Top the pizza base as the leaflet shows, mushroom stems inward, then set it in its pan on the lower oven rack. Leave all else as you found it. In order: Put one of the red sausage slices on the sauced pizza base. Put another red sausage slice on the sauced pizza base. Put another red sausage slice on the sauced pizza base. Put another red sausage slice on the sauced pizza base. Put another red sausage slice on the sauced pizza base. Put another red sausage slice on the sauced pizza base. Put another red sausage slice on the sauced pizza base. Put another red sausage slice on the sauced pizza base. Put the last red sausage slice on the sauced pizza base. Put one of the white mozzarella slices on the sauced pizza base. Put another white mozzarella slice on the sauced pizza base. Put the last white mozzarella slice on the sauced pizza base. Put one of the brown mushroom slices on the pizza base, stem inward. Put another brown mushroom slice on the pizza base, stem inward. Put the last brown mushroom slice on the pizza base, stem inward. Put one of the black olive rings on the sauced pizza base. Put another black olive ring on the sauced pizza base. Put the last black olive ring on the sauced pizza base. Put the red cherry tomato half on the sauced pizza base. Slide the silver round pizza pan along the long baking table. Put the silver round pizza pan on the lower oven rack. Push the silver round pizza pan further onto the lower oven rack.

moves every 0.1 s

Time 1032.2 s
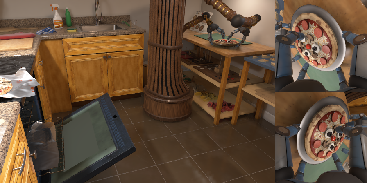C525 R755614825451582530488460591144t500413679i577500680m500576680r413499679e712553733 L720615844552582477418540460160t500595678i585500679m500415679r404502678e597603895

R490476508500504500500 L497475510499504499500t500495501i497500501m500503501r507498502
R486473514501505500500 L493472518499505499500t500491501i493500501m500507501r513498503
R481471520501506500500r509499500e498498497 L490470525499505499500t500487502i489500501m500511501r519498503
R476471527501507500500t500505500i502500500m500502500r507499500e499500499 L486471532500506500500
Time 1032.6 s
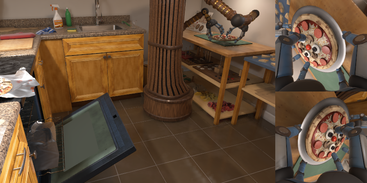C525 R751604830454582533494460592140t500414679i575500680m500574680r416500679e711552731 L717604851550582473415541465149t500592679i578500679m500423679r407501679e598603897

R474473532501507501500t500503501i503500500m500503500r505499501e499504502 L484473537500507500500t500487500i490500499m500510499r517499501
R472477535502507501500t500501501i506500500m500506500r501499501e501506506 L482476539499506500500t500488500i493500499m500507499r514500500
R471480537502506501500t500501500i507500499m500507499r499500500 L481479541500505500500t500490500
R471482538501506501500t500502500m500506500 L481482541500505500500t500495501i501500500m500499500r509501501
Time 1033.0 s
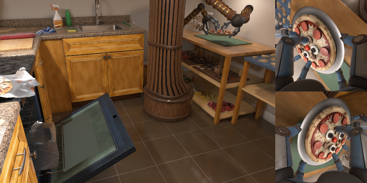C525 R741594844457582537503460592148t500411679i580500680m500579680r413497679e712553733 L709594869548582468412541474132t500584679i568500679m500433679r416501679e596603901

R471483538501506500500t500507500i499500500m500499500r506502500 L481483541500505500500t500498501i505500501m500495501r504500501
R470485539501505500500t500510501i493500500m500493500r511502501 L480485541500505500500t500499500i507500500m500493500r501499500
R471486540501505501500r512502501e512506518 L479487541500504500500t500499500i507500500m500493500r499499500
R471488540501504501500 L478488541500503500500t500499500i506500500m500494500r499498500
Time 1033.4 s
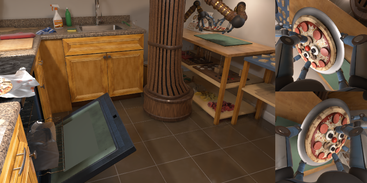C525 R730588861460582540511460591141t500415679i577500679m500576679r415498679e717556740 L700588887545582464411541480140t500586679i574500679m500427679r414503679e594603905

R472489538501504500500 L480489539501503500500t500499500i505500500m500495500r499497500e500498515
R478491529t500504501m500500501r509500501 L485491528501502500500t500499500e500497519
R485494520502502500500t500503501i502500501m500502501r507500501 L490494517i502500500m500498500e499497520
R488495514t500502500i503500500m500503500r506500500 L493496512500501500500t500497501i499500500m500501500r504497501e498497519
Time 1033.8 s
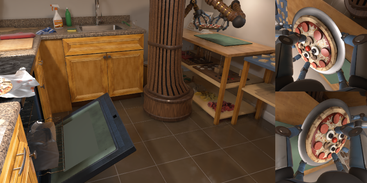C525 R722585873462582542514460591141t500415679i576500680m500575680r416499679e722557747 L694585901544582463410541484147t500589678i578500679m500422679r411502678e592603912

R488495513501501500500t500502500i505500500m500504500r503500501 L493496511t500493501i495500500m500505500r508498501e497497519
R488495514t500501500i505500500m500505500r502500501 L492496512500501500500t500490501i490500500m500510500r513498501e497496518
R488496515501501500500m500504500 L492496513t500490501i490500500m500510500r514498501e497496518
R486495518501502500500t500504501i499500500m500499500r507501501 L491495516500501500500t500493501i495500500m500505500r510498501e495496521
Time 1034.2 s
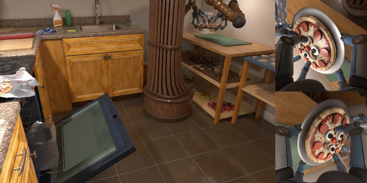C525 R718584878462582543515460590148t500413679i581500680m500580680r412497679e724558751 L691584907543582462410541485134t500584679i570500679m500430679r415501679e590602919

R483494523t500508501i494500500m500494500r512502501 L488495520500501500500t500497501i502500500m500498500r505499501e492495524
R481494526500501500500i493500500 L486494523500502500500t500499500i506500500m500494500r501499500e490494525
R479494529500502500500m500495500r512502501 L484494527t500499500i507500500m500493500r500499500e488493527
R476493534501502500500 L482494532500502500500t500499500i506500500m500494500r500498500e484492531
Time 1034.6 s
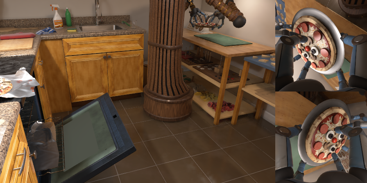C525 R712582889463582543517460590140t500415679i575500680m500575680r415498679e729559761 L685582918542582461409540487140t500587679i574500679m500427679r413502679e585600929

R475493536501502500500 L480493535t500499501i505500500m500495500r500498501e482490532
R476494534t500504500i502500500m500502500r508501501 L481493533500501500500i504500500m500496500r500498501e480489532
R478495530501501500500t500502500i504500500m500504500r506500501 L484495527500501500500t500499501e480489531
R482495524t500501500i506500500m500506500r503500500 L487496521500501500500t500495500i498500500m500502500r505497500e481489527
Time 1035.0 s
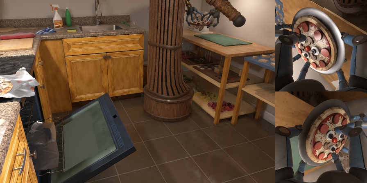C525 R704580903464582544519460590141t500415679i576500680m500575680r415499679e735559775 L677580932541582460409540489148t500589679i579500679m500422679r410503679e576596942

R487495517501501500500t501500500i506500499m500506499r502500500 L490497514t500491501i492500500m500508500r511497501e485491520
R492497508r504501500 L495497506t500489501i489500500m500511500r515497501
R496498503t500504501i499500500m500499500r508501501
Rt500508500i494500500m500494500r512502501 Lt500491499i494500499m500506499r512499500
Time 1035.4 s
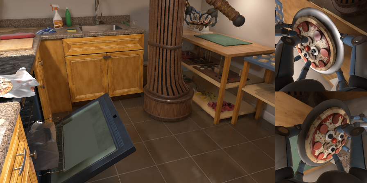C525 R701580907465582544520460590148t500413679i581500679m500580679r413497678e736559779 L675579937541582460409540489133t500584679i569500679m500431679r416501679e572593947

L500499497t500494499i500500499m500500499r507499500
Rt500513500i489500499m500489499r518503500 Lt500497500i504500500m500496500r504499500 B500499499
Rt500510500i493500499m500493499r516502500 Lt500499500i506500500m500494500r502499500 B499497494
R497498501501500500500t500506501i498500500m500498500r512501501 Li505500500m500495500r501499500 B497494486
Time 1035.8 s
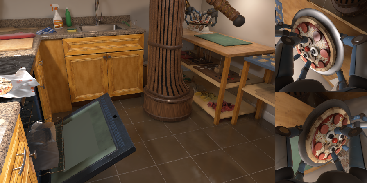C525 R702580906465582545521460589131t500420679i571500679m500570679r418500678e736559778 L675580936541582460409540490135t500584678i571500679m500430679r416502678e573593947

Rt500502501i504500501m500504501r507500501 Lt500498500i504500500m500496500 B495490477
Rt500500501i507500501m500506501r503501501 Lt500498501r502498501 B494486469
Rt500501500i506500500m500506500r502501501 Li502500500m500498500 B492482462
Rt500501500i505500500m500505500r502502501 Lt500498501i502500500m500498500r502498501 B490479454
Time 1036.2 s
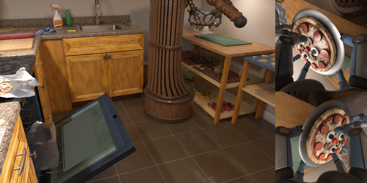C525 R710580890469582548529460587138t500418679i576500680m500575680r418498679e732559759 L686580922537582456409540498140t500586679i574500679m500426679r413502678e585593942

Rt500500499i504500499m500504499r502502500 B489477447
R497498500i503500500m500504500r502502500 B488474441
Ri503500500 B486472436
Rt500501501m500502500 B485470431
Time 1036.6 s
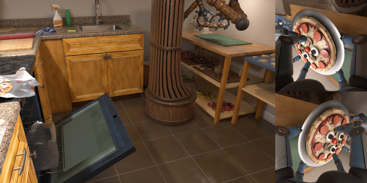C525 R721580856478582553544460580144t500416678i580500679m500580679r415498678e719560723 L703580892528582450410540515141t500586679i576500679m500425679r413502679e607593929

Ri501500500m500500499 B484468427
Rt500504501i497500500m500497500r508503501 Li501500500m500499500 B483466424
Rt500508500i492500500m500492500r512503501 B483465422
Rt500508500i490500500m500491500r514503501 B482465420
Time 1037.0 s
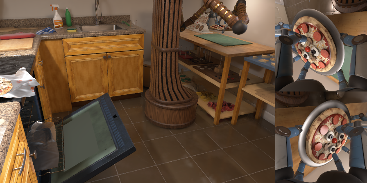C525 R725580810491582557561460568140t500418679i578500679m500577679r416499679e693560681 L717580848516582445416540535142t500586679i576500679m500424679r413502679e632593907

Rt500506500i494500500m500494500r512502500 B482465419
Rt500502500i501500500m500501500r507501500 B482465419
Rt500500501i505500500m500504500r504501500 B483465421
Ri506500500m500506500r502501501 B483466423
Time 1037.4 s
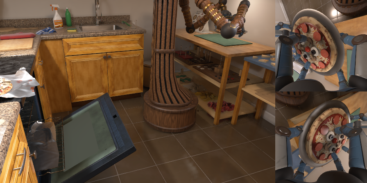C525 R719580760505582557576460551136t500419679i575500679m500574679r418499678e655560644 L720580800502582443427540555142t500586679i576500679m500424679r413502679e652593878

Rt500500501i505500500m500505500r502501501 B484467425
Rt500501500i504500500m500504500r502501501 B484469429
Rt500501500m500503500 B486471434
Ri502500500r503502500 B487473439
